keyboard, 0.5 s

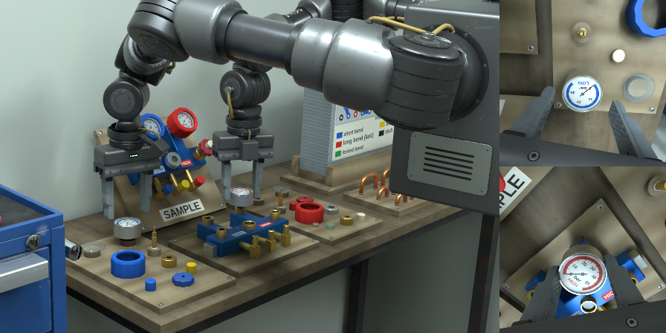R 5 522 1538, 0 100 0, 94 0 33, 49. L -202 526 1433, 0 100 1, -80 0 -59, 63. Base. Camera 595, 1 29 96, 100 -4 0

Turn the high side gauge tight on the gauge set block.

R> e57 x6
